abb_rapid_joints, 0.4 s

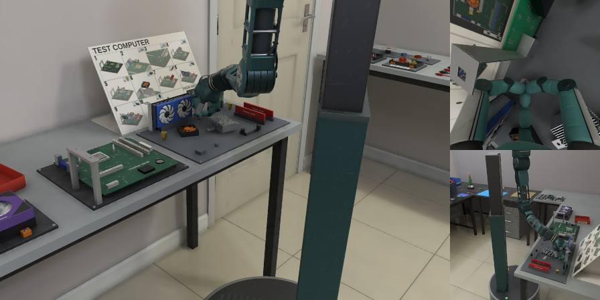R joints 64 3 78 60 -34 111, 353 -364 15, 37 -23 -90, -76 48 -44, 2, tips 0 -9 136, 9 5 137, -8 4 137. Torso joints 777. Base. Camera -83 1042 579, 21 -88 -43, -97 -25 2
MoveAbsJ [64.2,3.1,77.9,59.8,-34.0,111.2], vmax, fine, tool0;
g_MoveTo 2.0;
Set_thumb [0.0,-9.1,136.5];
Set_index [8.5,4.9,136.7];
Set_middle [-7.7,4.5,136.9];
Set_torso [776.7];
Set_base [0.0,0.0,0.0];

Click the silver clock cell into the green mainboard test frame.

MoveAbsJ [63.6,5.1,71.3,69.6,-30.8,100.7], vmax, fine, tool0;
g_MoveTo 0.0;
Set_thumb [0.0,-5.2,135.6];
Set_index [3.6,2.4,134.6];
Set_middle [-2.8,0.9,134.7];
